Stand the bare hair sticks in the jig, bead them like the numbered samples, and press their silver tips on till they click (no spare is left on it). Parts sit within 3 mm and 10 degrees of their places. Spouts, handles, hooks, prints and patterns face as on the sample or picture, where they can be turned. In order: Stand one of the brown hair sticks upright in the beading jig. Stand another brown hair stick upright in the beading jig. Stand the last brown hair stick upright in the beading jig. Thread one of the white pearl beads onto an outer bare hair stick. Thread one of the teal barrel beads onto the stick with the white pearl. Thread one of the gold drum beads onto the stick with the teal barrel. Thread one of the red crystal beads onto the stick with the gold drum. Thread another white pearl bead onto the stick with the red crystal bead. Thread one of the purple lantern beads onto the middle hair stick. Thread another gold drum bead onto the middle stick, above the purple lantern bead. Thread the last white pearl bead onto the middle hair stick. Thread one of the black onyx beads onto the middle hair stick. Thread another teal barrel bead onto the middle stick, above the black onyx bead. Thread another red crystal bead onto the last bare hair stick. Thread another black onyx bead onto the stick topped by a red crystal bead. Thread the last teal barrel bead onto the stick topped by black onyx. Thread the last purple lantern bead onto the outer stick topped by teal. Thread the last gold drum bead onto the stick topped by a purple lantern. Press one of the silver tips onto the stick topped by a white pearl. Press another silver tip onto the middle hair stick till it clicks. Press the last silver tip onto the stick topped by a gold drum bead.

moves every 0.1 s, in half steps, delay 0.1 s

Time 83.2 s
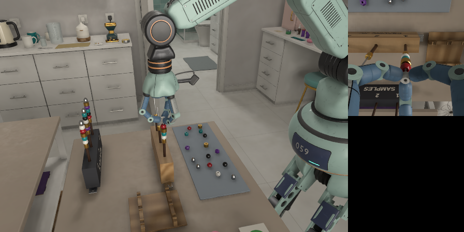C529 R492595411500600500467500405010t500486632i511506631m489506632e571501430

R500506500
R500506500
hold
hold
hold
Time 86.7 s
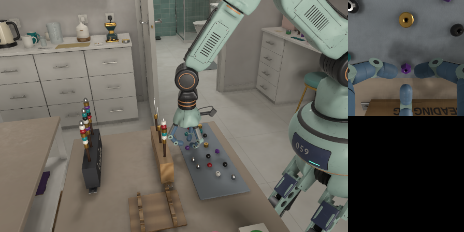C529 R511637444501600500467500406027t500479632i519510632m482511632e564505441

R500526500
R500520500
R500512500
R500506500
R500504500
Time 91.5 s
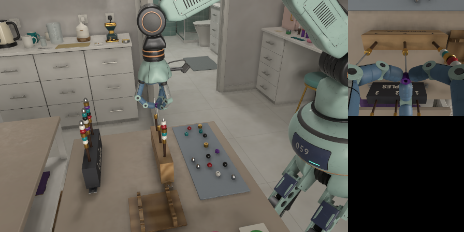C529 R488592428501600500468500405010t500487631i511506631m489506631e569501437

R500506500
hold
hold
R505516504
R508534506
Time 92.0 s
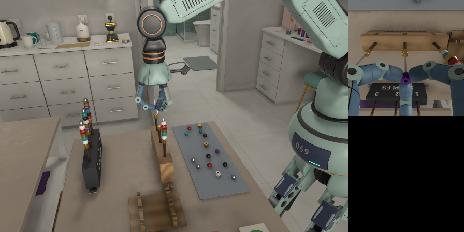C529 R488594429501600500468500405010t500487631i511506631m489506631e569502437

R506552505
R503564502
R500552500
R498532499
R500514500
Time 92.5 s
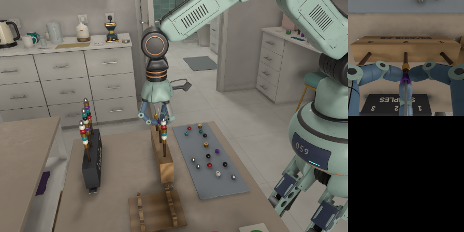C529 R489607429501600500467500405010t500487631i511506631m489506631e566505437

hold
R500500500
hold
Rt500503498i495497497m504497497
Rt500501499i498499499m502499499
R500502500t500499500i501500500m499501500
Rt500497500i503502500m497502500
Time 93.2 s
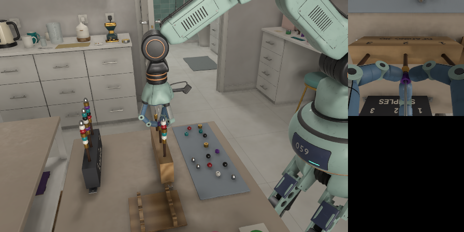C529 R489609429501600500467500405011t500486632i511506632m488506632e565505437

R500502500t500495500i504503500m496503500
R500500500t500493500i506504500m495503500
R500494500t500496501i504503501
R500482500
R500466500m499501501
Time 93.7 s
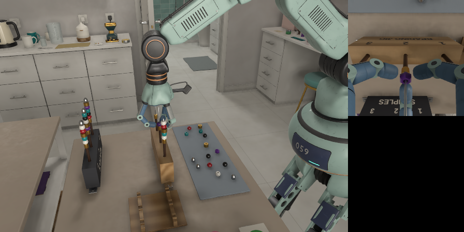C529 R489608429501600500468500405024t500479632i517510632m483510632e565505437

R502440501
R502416501
R508414503500504500500
R517430508500508500500
R536464516500512500500
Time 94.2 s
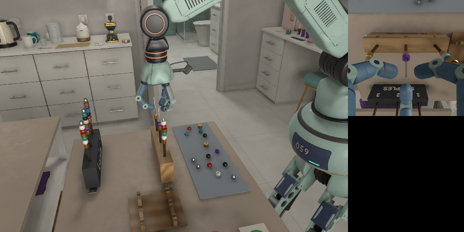C529 R489591430500600500466500406026t500479633i518511632m482511633e571499437

R554504525500514500500
R568548531500520500500
R572580535500524500500
R572600535500528500500
R573606533498530499500
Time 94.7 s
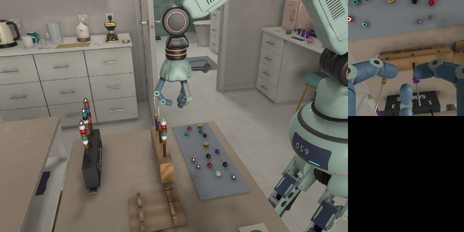C529 R504596437500600500451500413026t500479633i518511632m482511633e581491440

R572606532500528497500
R571608533501524498500
R560602527500516500500
R548594523500510500500
R529572515
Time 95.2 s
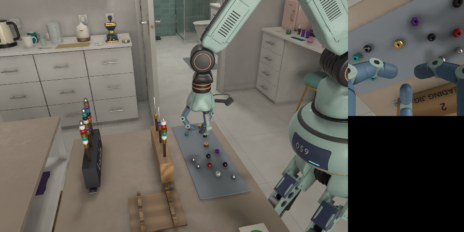C529 R524626445500600499432500426026t500479633i518511632m482511633e577494442

R512544504
R504520501
hold
hold
R498500499
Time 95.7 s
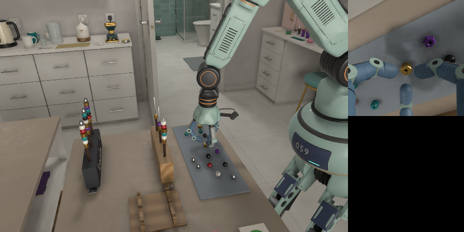C529 R528637447500600500431500428026t500479633i518511632m482511633e571498443

hold
hold
R500510500
R500522500
R500526500
R500522500
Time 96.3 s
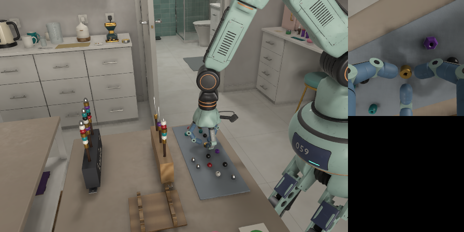C529 R528640447500600500431500428026t500479633i518511632m482511633e570500443

R500512500
R503506500
hold
Ri501500500
R500504500
Rt500499501
Rt500504501i497497501m504498501
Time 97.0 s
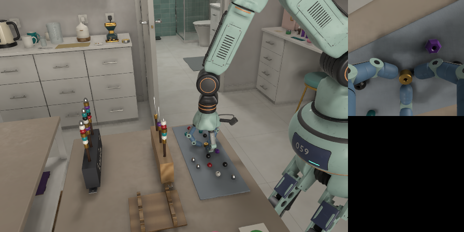C529 R528642447500600500431500428025t500480632i518511632m482510632e568502443

hold
Rt500504500i496498500m504498500
Rt500504500i496498500m504497500
Ri496498500m504497500
Rt500503500i496498500m504498500
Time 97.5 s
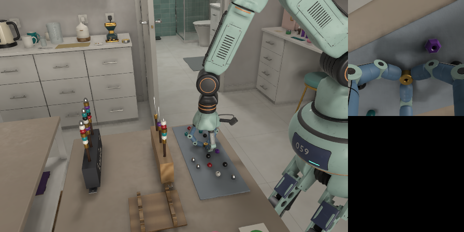C529 R528642447500600500431500428015t500485632i514508632m487507632e568502443

Rt500500499i498499499m501499499
Rt500502498i496498497m504498497
Rt500504496i493496494m507496494
Rt500505497i493496495
R502500501
R500490500t500504498m506497496
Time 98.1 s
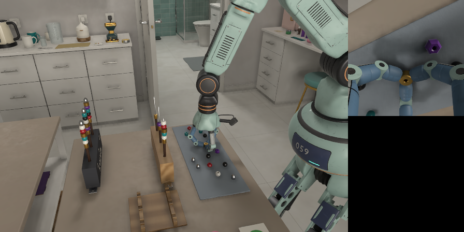C529 R528642447500600500431500428012t500486631i512507631m489506631e567502443

R498476499
R491452495m506497497
R479430491500496500500
R462410483501486498500
R447394476501476498500
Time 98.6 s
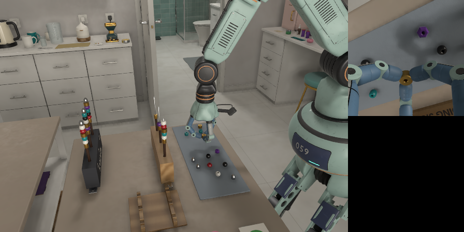C529 R525630446500600500433500426012t500486631i512507631m489506631e573497442

R440386473500468500500
R437386470500464500500
R429390467500464500500
R419400464498468499500
R413422461500478497500
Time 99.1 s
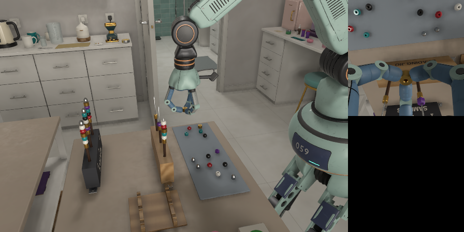C529 R507599437500600500459500409012t500486631i512507631m489506631e581491440

R412442460500486500500
R431468468
R457488481
R479496491
hold
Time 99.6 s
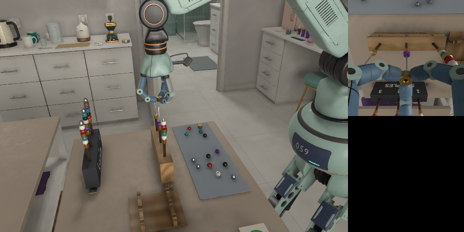C529 R489588430501600500467501406012t500486631i512507631m489506631e571499438

hold
Ri494495497m506497496
hold
R498504499
R498506499
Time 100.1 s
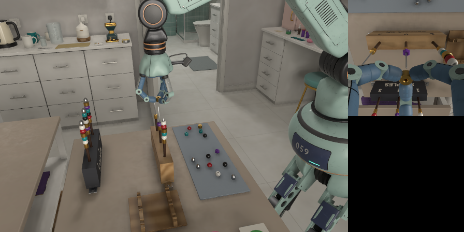C529 R489588430501600500467500406012t500486631i512506632m489506631e571499437

R498508499
R500512500
R500512500
R500512500
R500512500
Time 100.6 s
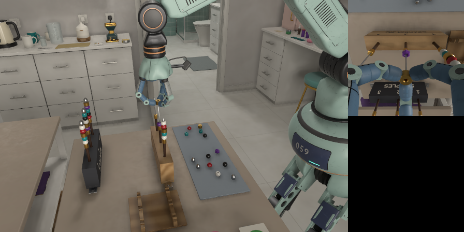C529 R488590429501600500467500406012t500486631i512506632m489506631e570500437

R500512500
R500510500
R500510500
hold
hold
